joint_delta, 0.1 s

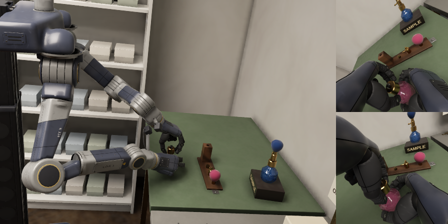R joints 100 33 -121 99 38 -19 56, 484 -139 31, 31 76 -57, 92 -38 0, 52, tips 16 14 124, 24 81 125, 7 81 125, -10 43 55, -22 42 50. L joints -18 54 -66 71 6 -93 77, 486 -135 78, 9 8 -99, -99 -5 -9, 33, tips 15 -23 124, 24 -70 125, 6 -71 125, -10 -40 66, -21 -39 59. Torso joints 589. Base. Camera 92 -1174 697, 31 87 -38, 95 -28 11

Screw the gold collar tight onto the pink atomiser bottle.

R499499499497500501499485t501532492i498483498m499484497r500500500l501499500 L500500500499501500499493t500496500i500504500m500504500r500500500l500500501 B500500500
